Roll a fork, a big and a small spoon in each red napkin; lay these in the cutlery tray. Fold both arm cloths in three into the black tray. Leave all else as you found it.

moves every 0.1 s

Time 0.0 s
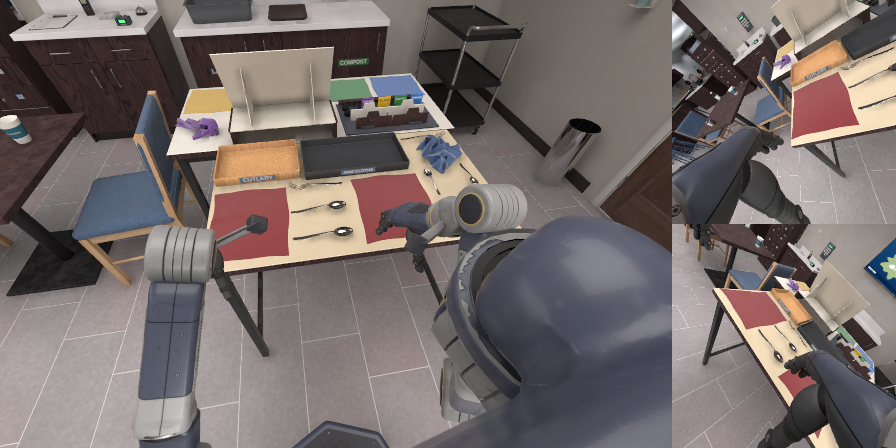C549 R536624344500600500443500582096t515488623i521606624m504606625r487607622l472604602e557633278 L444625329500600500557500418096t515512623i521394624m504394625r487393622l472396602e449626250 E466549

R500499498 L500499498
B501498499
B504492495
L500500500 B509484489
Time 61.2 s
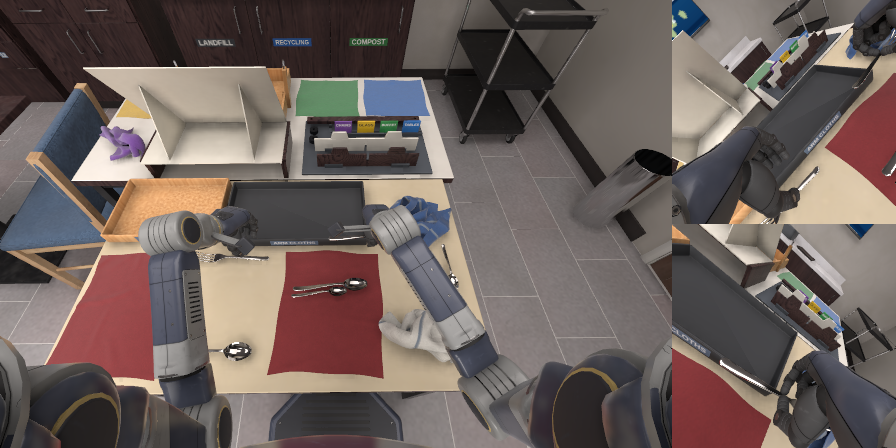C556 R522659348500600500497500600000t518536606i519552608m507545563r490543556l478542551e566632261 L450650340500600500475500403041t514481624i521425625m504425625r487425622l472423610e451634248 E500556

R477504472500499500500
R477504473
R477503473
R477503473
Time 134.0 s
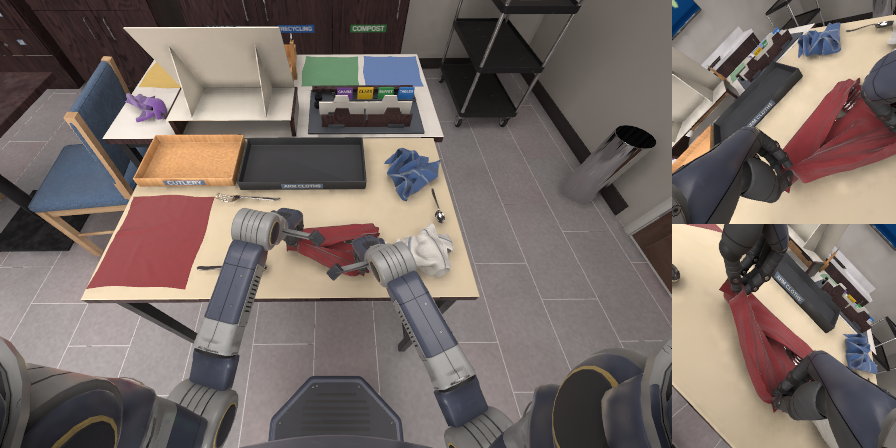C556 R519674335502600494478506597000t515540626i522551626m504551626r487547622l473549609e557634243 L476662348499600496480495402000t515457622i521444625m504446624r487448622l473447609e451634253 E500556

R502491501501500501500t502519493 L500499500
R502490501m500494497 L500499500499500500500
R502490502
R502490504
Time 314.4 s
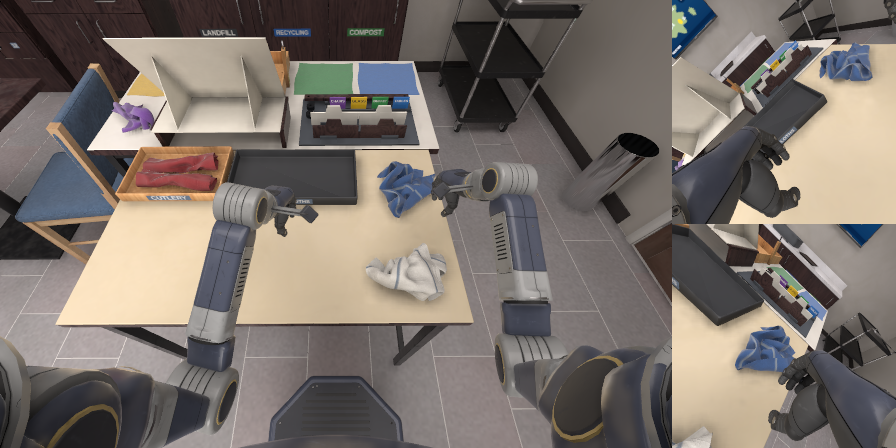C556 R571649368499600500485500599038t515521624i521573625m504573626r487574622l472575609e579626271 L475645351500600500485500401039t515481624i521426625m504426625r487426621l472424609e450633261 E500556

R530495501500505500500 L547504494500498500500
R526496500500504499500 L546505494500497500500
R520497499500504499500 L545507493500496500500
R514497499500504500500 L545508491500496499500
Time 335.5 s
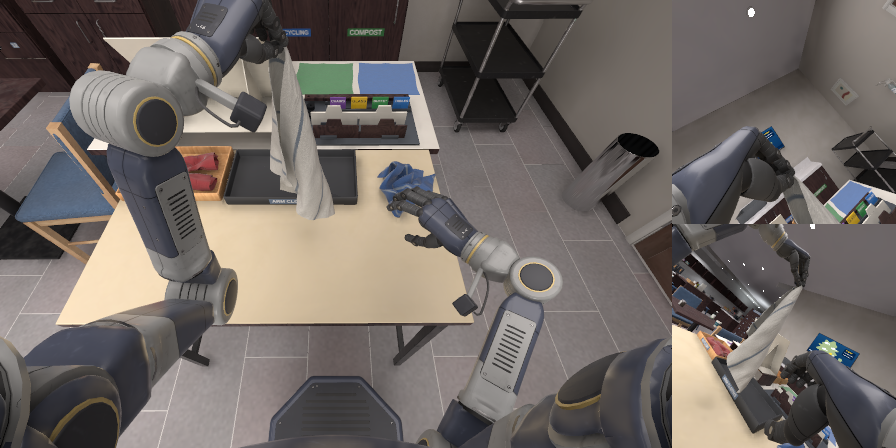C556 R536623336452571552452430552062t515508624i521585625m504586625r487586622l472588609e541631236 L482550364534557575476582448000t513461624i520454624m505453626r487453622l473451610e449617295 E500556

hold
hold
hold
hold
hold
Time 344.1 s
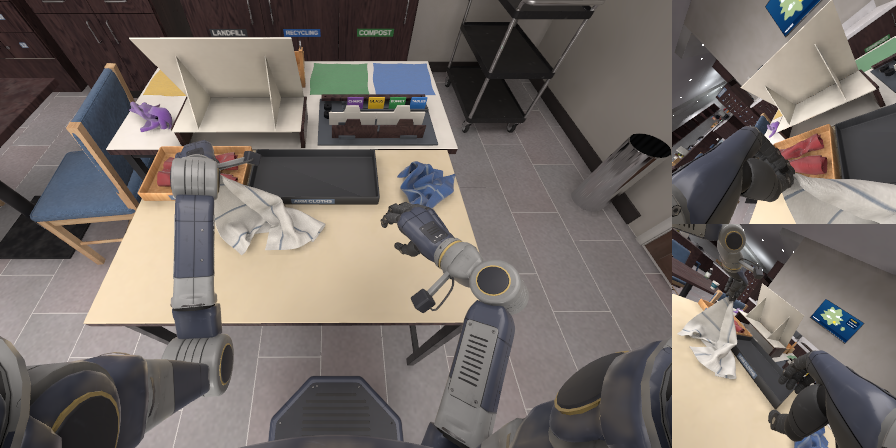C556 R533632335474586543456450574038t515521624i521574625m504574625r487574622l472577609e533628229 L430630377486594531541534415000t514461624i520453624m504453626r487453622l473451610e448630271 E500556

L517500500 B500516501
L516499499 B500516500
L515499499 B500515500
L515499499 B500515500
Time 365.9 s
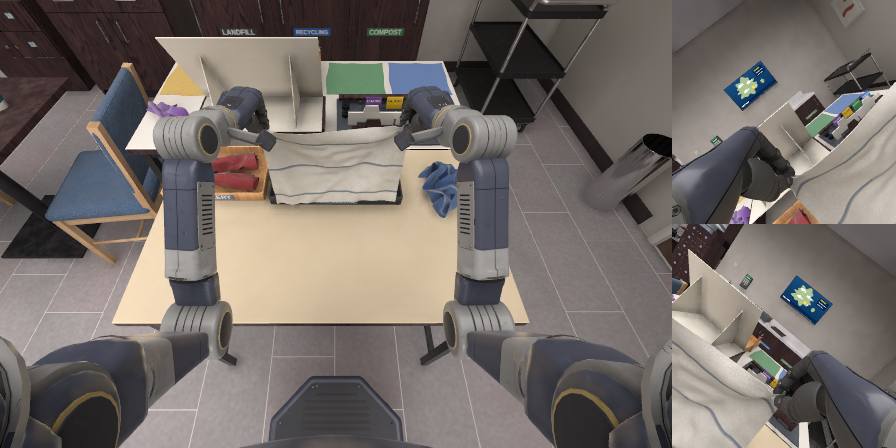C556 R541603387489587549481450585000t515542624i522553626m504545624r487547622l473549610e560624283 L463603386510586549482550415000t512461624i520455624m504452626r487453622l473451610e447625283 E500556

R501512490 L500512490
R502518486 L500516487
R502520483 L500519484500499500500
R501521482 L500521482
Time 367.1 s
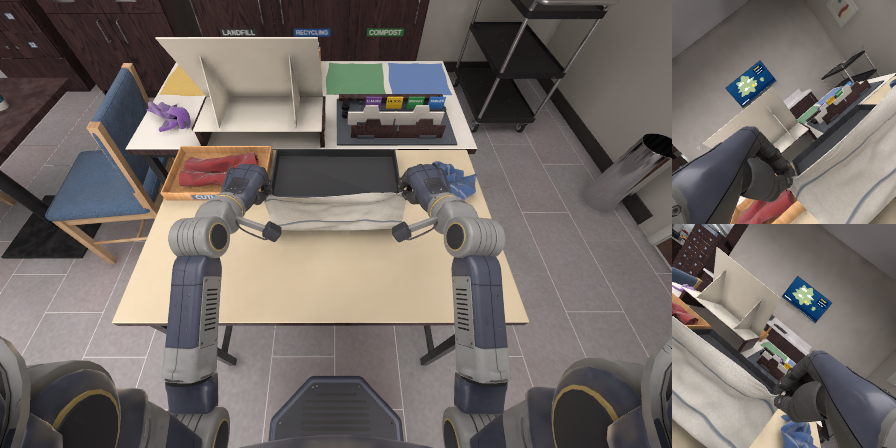C556 R542629362488585551482448583000t515542624i522553626m504545624r487547622l473549610e555634244 L463629362510585551483552416000t512460624i520455624m504452626r487453622l473451610e450634243 E500556

R500523473501500500500 L499523473
R500523474502500500500 L500522473501500500500
R500523474 L500522474
R500522474 L500522474501500500500
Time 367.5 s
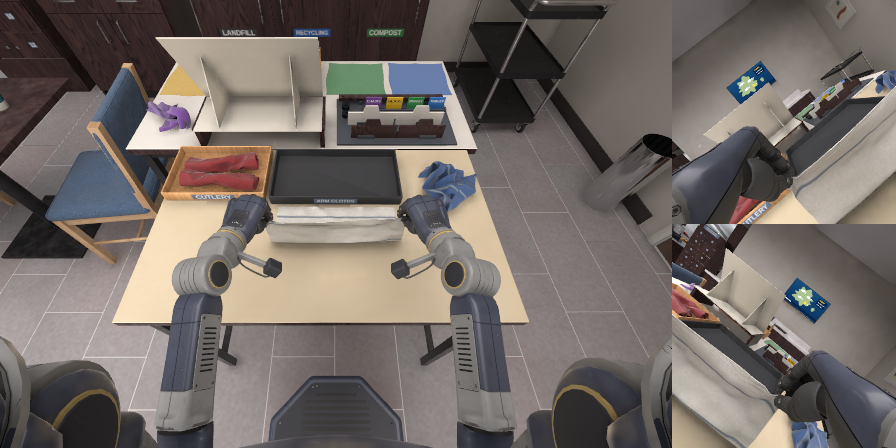C556 R542639351488584553482446582000t515542624i522553626m504545624r487547622l473549610e553631227 L463639351510585552483553417000t512460624i520455624m504452626r487453622l473451610e453631227 E500556

R501520475501500501500 L500521475
R500520475 L501520475501501500500
R500520476 L501520476
R499519476 L500519476501500499500
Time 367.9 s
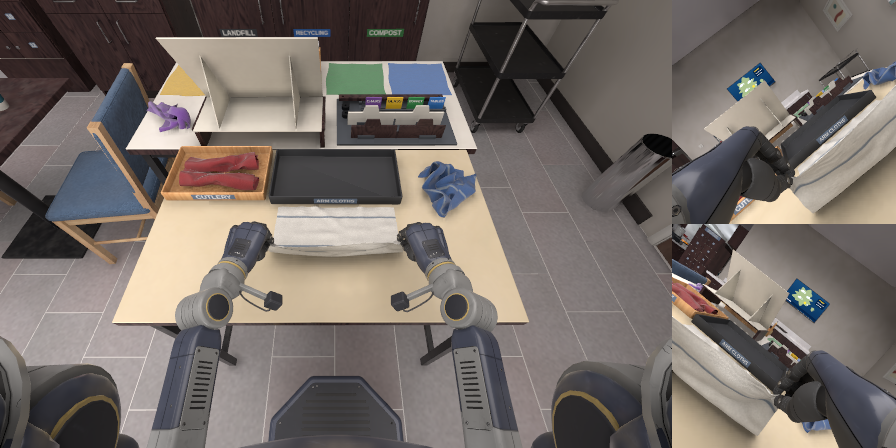C556 R542649340488584554482445582000t515542624i522553626m504545624r487547622l473549610e553626214 L463649339511584554483555418000t512460624i520455624m504452626r487453622l473451610e452626214 E500556

R499519476501500500500 L500519476
R500519476 L500519476501500500500
R500519476 L500520476
R500520476501500500500 L500520476
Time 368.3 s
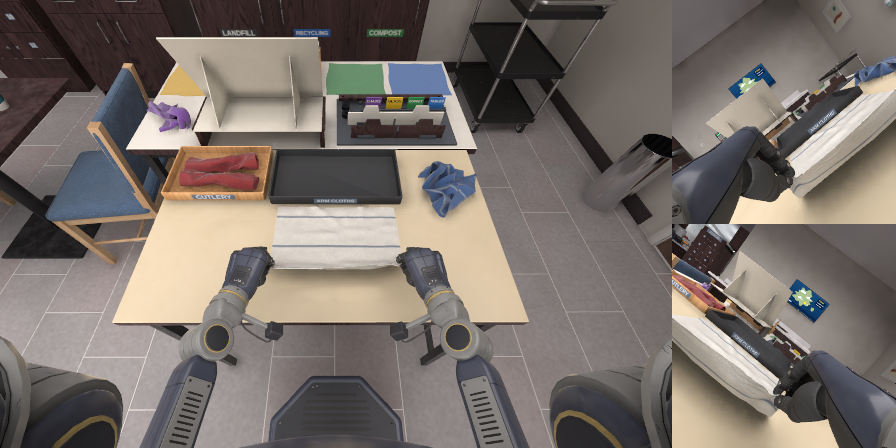C556 R542658329488583554483444581000t515542624i522553626m504545624r487547622l473549610e562619205 L463658329511583555483556419000t512460624i520455624m504452626r487453622l473451610e442619204 E500556

R500520476 L500519476501500500500
R501519477 L500519477
R500517478 L500518478
R500515481501500500500 L500515481
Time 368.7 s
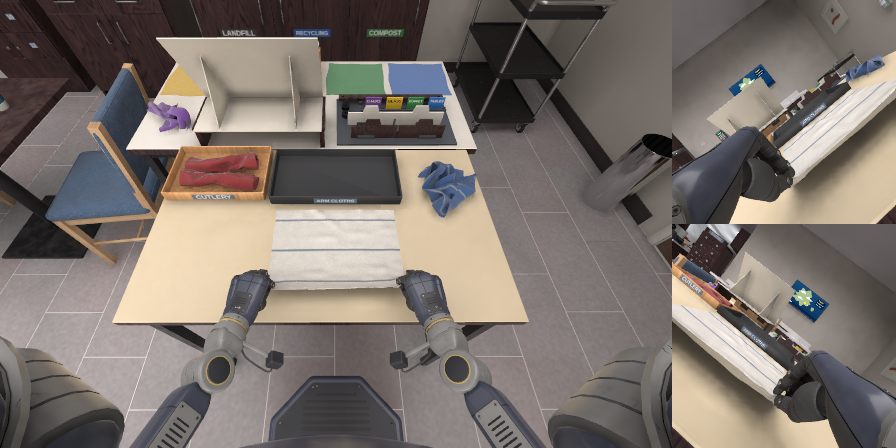C556 R542666319488583555483444581000t515542624i522553626m504545624r487547622l473549610e583612204 L463666319511582556483557419000t512460624i520455624m504452626r487453622l473451610e426613202 E500556

R500511486 L500511486
R500507492 L500507492501500500500
R499503496 L500503496
hold
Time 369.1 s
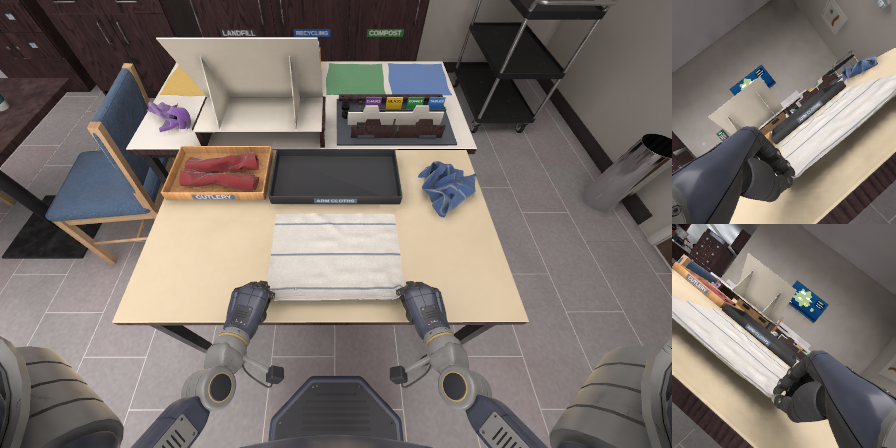C556 R542669315488582556483443580000t515542624i522553626m504545624r487547622l473549610e589610205 L463669315511582556483558420000t512460624i520455624m504452626r487453622l473451610e421611202 E500556

hold
hold
hold
R500500501
R501501501 L501500501
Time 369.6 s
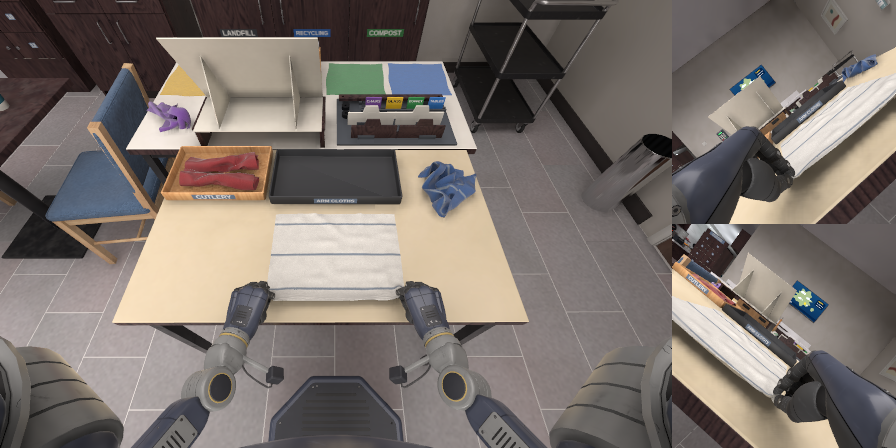C556 R542670315488582556483443580000t515542624i522553626m504545624r487547622l473549610e589610205 L463669315511582556483557420000t512460624i520455624m504452626r487453622l473451610e422611202 E500556

R501501501
hold
hold
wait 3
Rt501512496i498492497m500500499r500502500l499502500 L500500500499500500500t504487495i500503498m500503497r500498500l499498500
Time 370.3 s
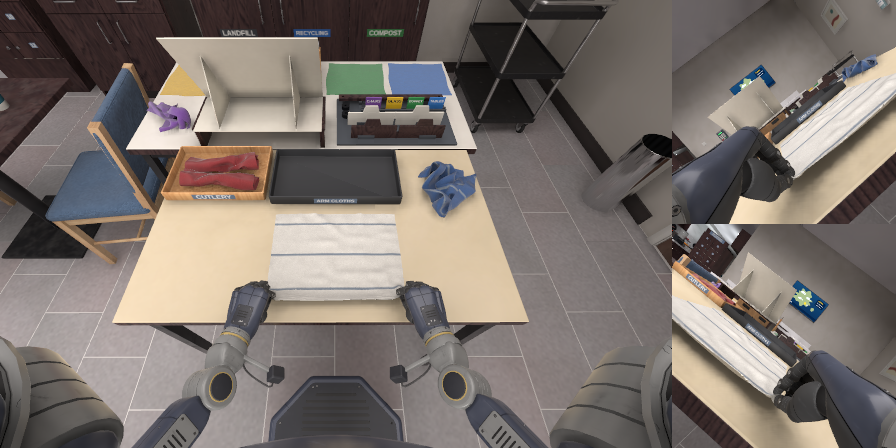C556 R543670316488582556483443580000t515542624i522553626m504545624r487547622l473549610e589610205 L463669315511582556483557420000t512460624i520455624m504452626r487453622l473451610e422611202 E500556

R500499499t500501499i499500499m500508501r500508500l499506500 Lt503497499i501492502m500495499r500492500l500496499
Rt500497500i499501499m500508501 L500499500t503500500i501492502m500494499l500493500
R499499499499500500500t501489501i500509500m499514502r500511500l500511500 L500499499499500500500t503508500i500484502m500488499r501491500l499490500
Rt501493501i500503500m500505501r500504500l500506500 Lt503503501i500490500m500495500r500496500l500494500
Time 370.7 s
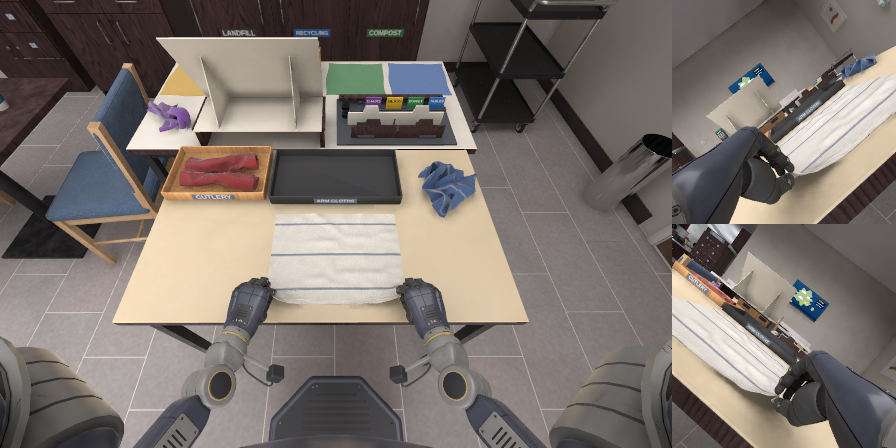C556 R542670315488583555483444581002t515538624i521556626m504555625r487556622l472556610e588610204 L463669315511583555483556419002t514463624i521447626m504444625r488445622l473444609e423611201 E500556

R499499500499500499500t500489500i500509500m500509500r500509500l500508500 L500499499499500500500t502509500i500486499m500491500r500491500l501493500
R500499499499500499500t500498500i500502500m501503500r500503500l501504500 L500499499498500500500t500503500i500495499m500498500r500495500l500495500
R500498498498500500500t500493500i500507500m500508500r500508500l500508500 L499499498498500500500t500507500i500493500m500493500r500491500l500492500
R501499496t500498500i500502500m500503500r500503500l500505500 L499499496498500500500t499503500i500498500m500497500r500495500
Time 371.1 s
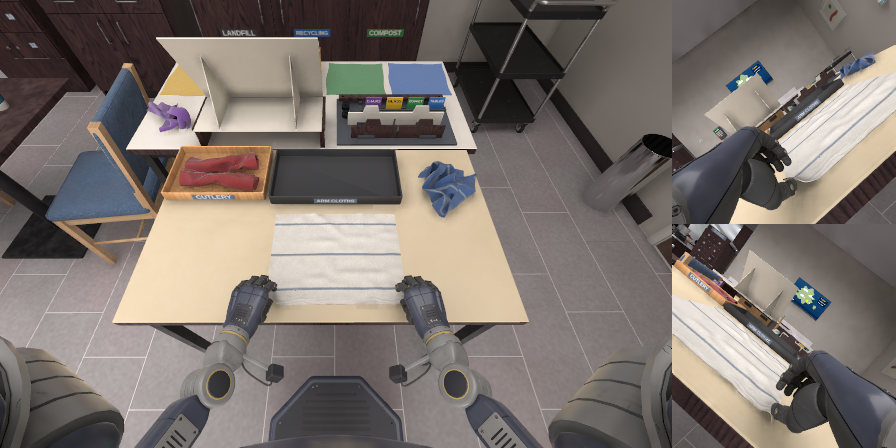C556 R542669315488584553482446582020t515529625i521564626m504564626r487565622l472566610e585610203 L463669314511584553483554417021t515471624i521435625m504435625r488435622l473434609e425611200 E500556

R502498492497500499500t500494500i500506500m500507500r500507500l500508500 L498498493497500501500t500506500i500494500m500493500r500493500l500492500
R503498489495500499500t500498500i500502500m500502500r500502500l500503500 L498497490495501501500t500503500i500497500m500497500r500497500l500496500
R502495489493500499500t500494500i500506500m500505500r500505500l500505500 L497495489493500501500t500505500i500495500m500495500r500495500l500495500
R500491493492500498500t500498500i500502500m500502500r500502500l500502500 L499492492493500501500r500497500
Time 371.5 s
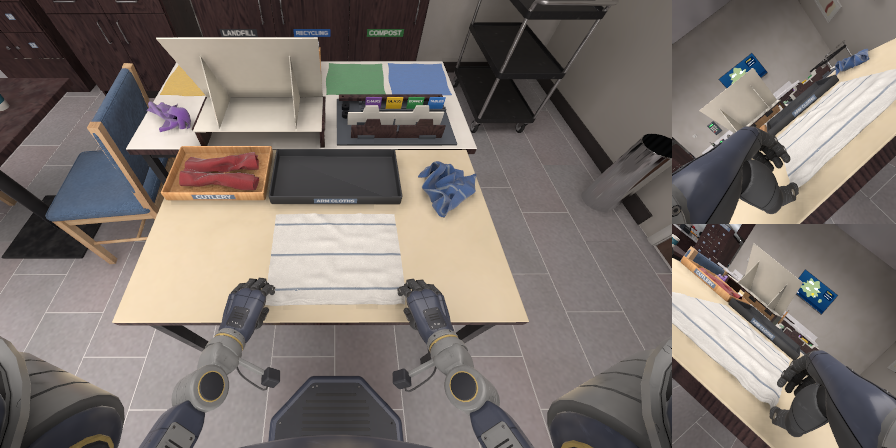C556 R543668310490588546481453586030t515524625i521570626m504569626r487570622l472572610e577608196 L462668310510588546483547413031t515476624i521430625m504430625r488429622l473427609e432609195 E500556

R498488499493499499500t500495500i500504500m500504500r500505500l500504500e420503486 L502489499493501501500t500504500i500497500m500496500r500496500l500496500e557502490
R497488504493499499500m500503500r500503500e425506501 L502488504492501502500t500503500i500498500r500498500l500498500e563506499
R498489506493500499500e443507509 L502488507493500502500e552508507
R498489509491500499500i500502500m500502500r500501500l500502500e456509516 L504489509492500501500t500502500i500499500r500499500l500499500e543510514
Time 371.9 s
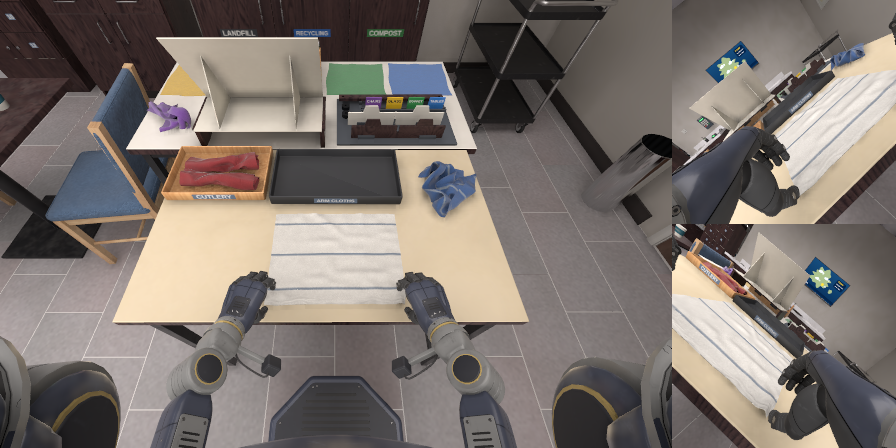C556 R542663312492593536480463591037t515521625i521572626m504573626r487573622l472575610e546610194 L463663311508593536481537409037t515479624i521427625m504427625r488427622l473425609e456610194 E500556

R493487516488500498500e460516528 L508487515488500501500t500501500e543517527
R490487524486502497500e473525539 L510487523486498502500
R489492531485503497500e498534546 L511492531485497503500e511533549
R487497534485503497500e521537552 L513497535485497503500e484537555
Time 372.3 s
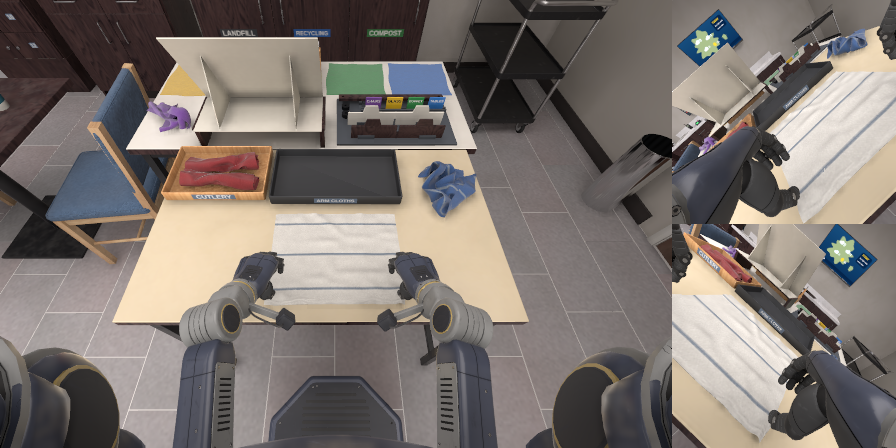C556 R538659322496599517481483597038t515521625i521574626m504574626r487574622l472576610e536620210 L468659322504599516483517403038t515480624i521427625m504427625r487426622l473424609e469621210 E500556

R486499534486503498500e531534557 L514499534486497503500e470534559
R487499530489504498500 L513500530489497502500
R491499521492503498500 L509499521492497501500
R494499511495501499500 L505499512495498501500
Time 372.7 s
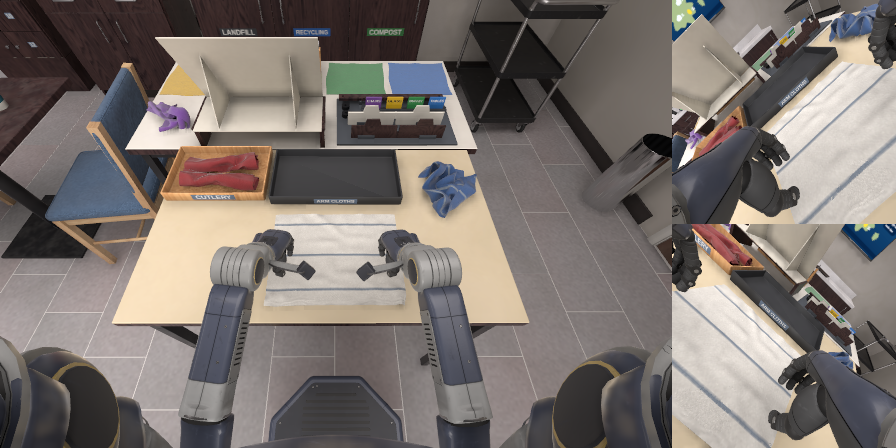C556 R533659332500600501485499599038t515521625i521574626m504574626r487574622l472576610e549632232 L472659332500600500487501401038t515480624i521427625m504427625r487426622l473424609e456632232 E500556

R497499503 L503499503
hold
L501499498
hold
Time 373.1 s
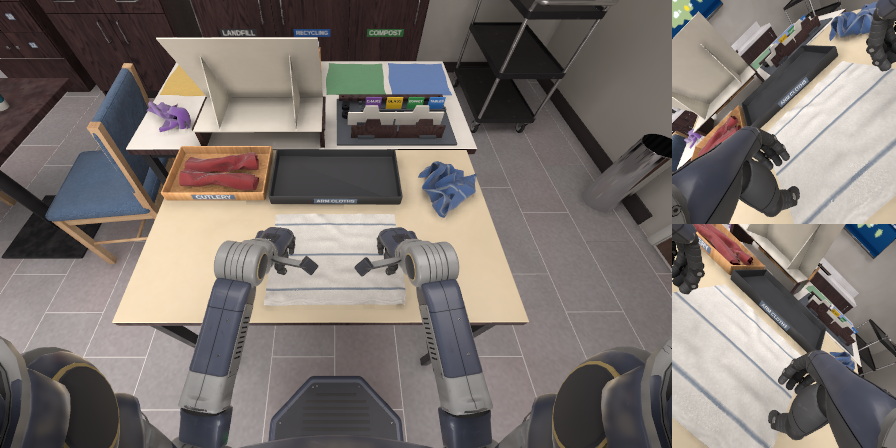C556 R533659333500600500485500599038t515521625i521574626m504574626r487574622l472576610e551633235 L473659333500600500487500401038t515480624i521427625m504427625r487426622l473424609e454633236 E500556

R500501500 L500501500
R500505501500501500500 L499505500
R501509500500503500500 L498509499499498500500
R501515500499504500500 L497515499499496500500
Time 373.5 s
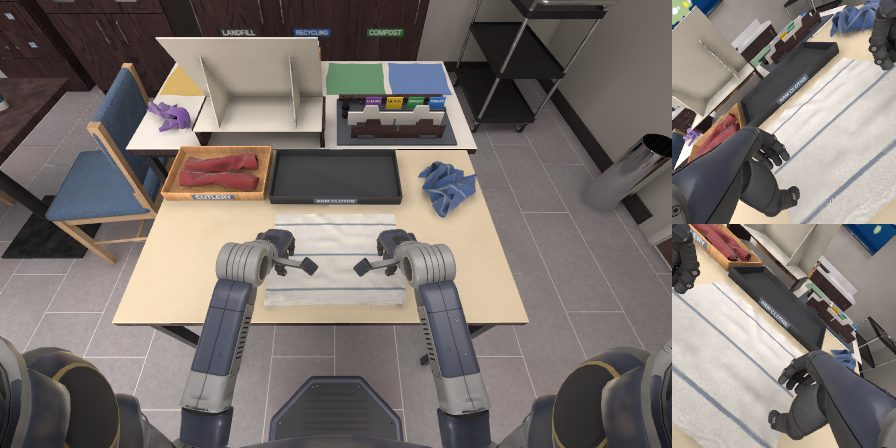C556 R533661333500600500487500599038t515521625i521574626m504574626r487574622l472576610e551632235 L472661333500600499488499401038t515480624i521427625m504427625r487426622l473424609e454633235 E500556

R502520501499504500500 L497519499500496500500
R502521501500504500500 L498521499500497500500
R502519500500503500500 L498519500500498500500
R500516499 L499516500
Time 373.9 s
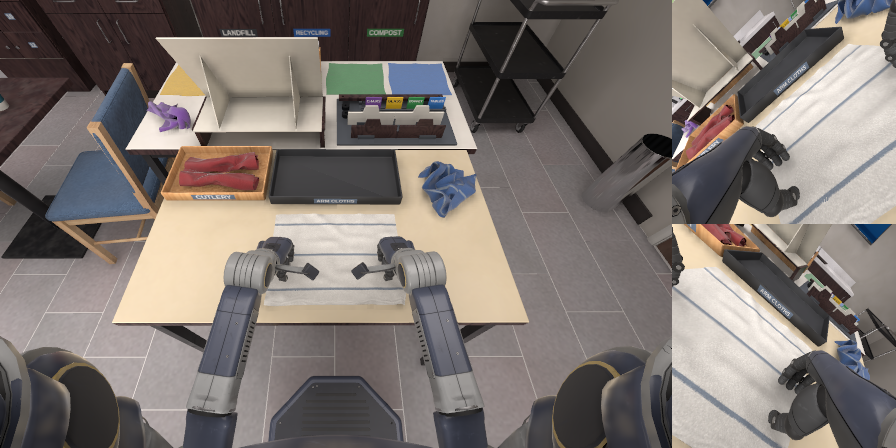C556 R534671334500600499493501600038t515521625i521574626m504574626r487574622l472576610e550632233 L471671333500600498493498400038t515480624i521427625m504427625r487426622l473424609e456632233 E500556

R500513499 L500513499
R500509499 L500509499
R500505499 L500505499
hold
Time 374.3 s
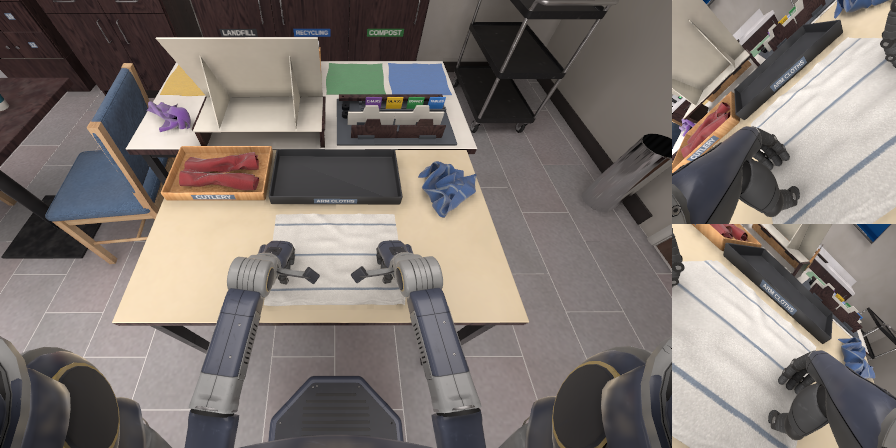C556 R533674334500600499493501600038t515521625i521574626m504574626r487574622l472576610e549632232 L471674333500600498493499400038t515480624i521427625m504427625r487426622l473424609e456632232 E500556

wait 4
Ri499500499 L500499499
hold
hold
hold
R500500499i501500501
R500501499 L500501499
R500502499 L500503499
R500503498 L500504499
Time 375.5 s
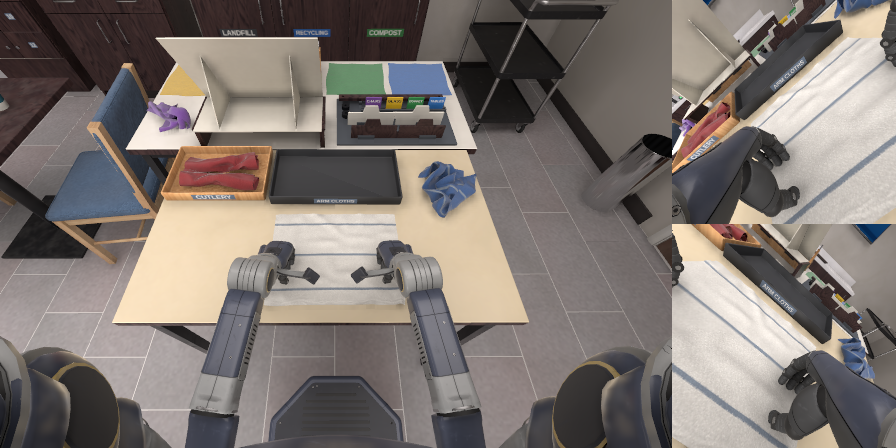C556 R533674334500600499493501600038t515520625i521573626m504573625r487574622l472576610e549632232 L471674333500600499493499400037t515480624i521427625m504427625r487426622l473424609e457632232 E500556

L500505498m500499500
hold
R500504499 Li500499501
hold
Ri500500499 Lm500498501
Li500498500m500499501
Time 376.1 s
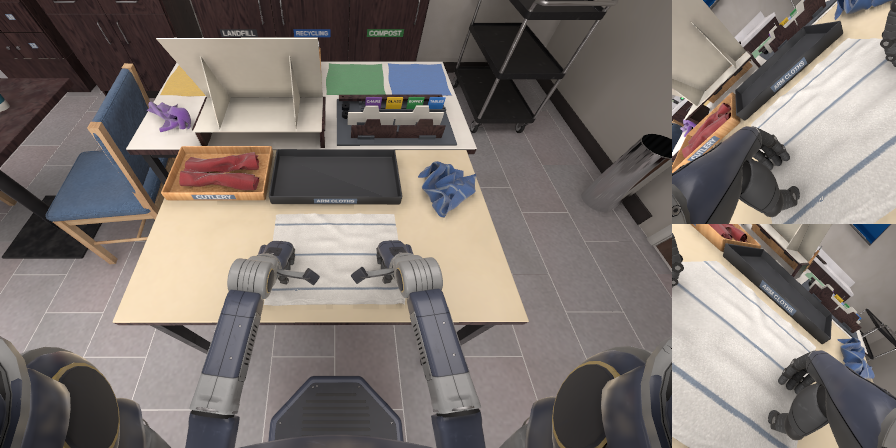C556 R534674335500600500493500600038t515521625i521573625m504574625r487574622l472576610e549632233 L471675334500600500493500400038t515480624i521428625m504427625r487426622l473424609e457632232 E500556

Rm501500500
Rt500505500i500496500m500495500r500494500l501496500 Lt500495500i500505500m500505500r500505500l500505500
Ri500497501 Li500504500
Rt500506500i500497501r500494500l500496500 L500504498t500495500i500505500m500505500r500505500
Rt500506499i500496500m500495500r500494500l500496500 Lt500496500i500505500m500505500r500505500l500505500
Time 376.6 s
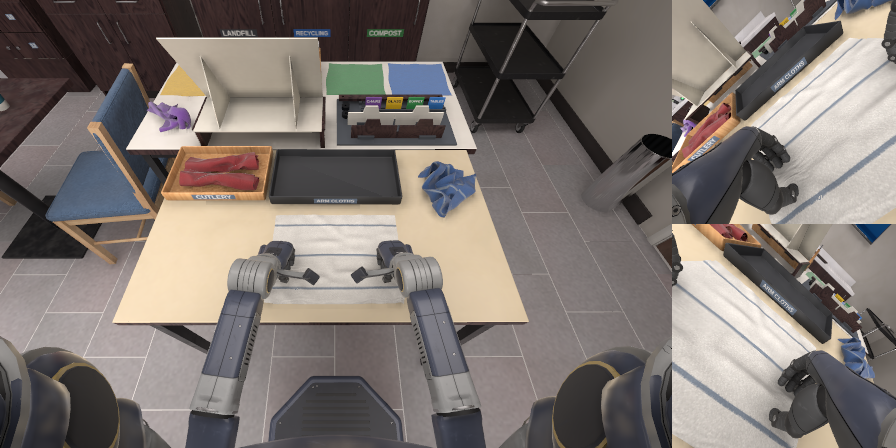C556 R534674334500600499493501600031t515524625i521570625m504569625r487568622l473572610e549632233 L471675334500600500493500400030t515475624i521430625m504431625r488431622l473429609e457632232 E500556

Rt500505500i500495500m500495500r500494500l500496500 Lt500496500r500505500l500505500
Rt500505500i500495500m500495500r500494500l500495500 Lt500496500i500505500m500504500r500505500l500505500
Rt500504500i500495500m500495500r500494500l500495500 L500505498t500495500i500505500m500504500r500505500l500505500
Rt500505500i500495500m500495500r500494500l500494500 Lt500495500i500505500m500504500r500505500l500505500
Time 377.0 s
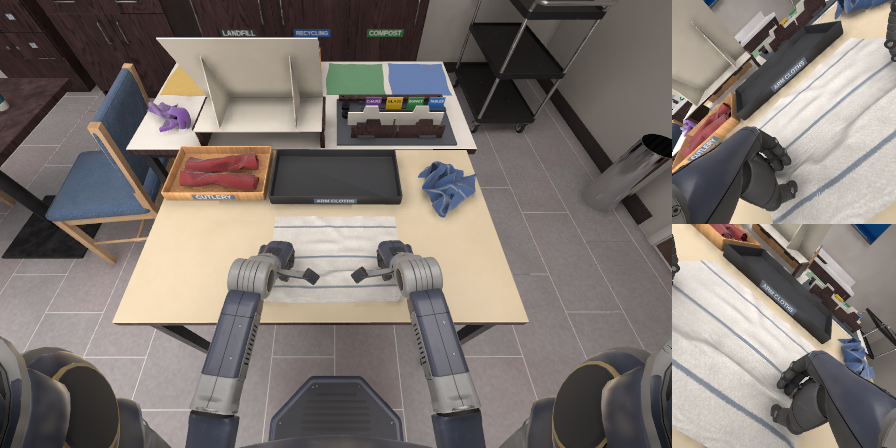C556 R534674334500600499493501600020t515529625i521564625m504563625r487560622l472567610e549632233 L471675334500600500493500400020t515471624i521436625m504437625r488437622l473435609e457632232 E500556

Rt500505500i500495500m500495500r500494500l500494500 Lt500495500i500505500m500504500r500505500l500505500
Rt500505500i500495500m500495500r500494500l500494500 Lt500495500i500505500m500504500r500505500l500505500
Rt500506500i500495500m500495500r500494499l500494500 L500504499t500494500i500505500m500504500r500505500l500505500
Rt500506500i500495500m500495500r500494499l500494499 Lt500494499i500505500m500504500r500505500l500505500
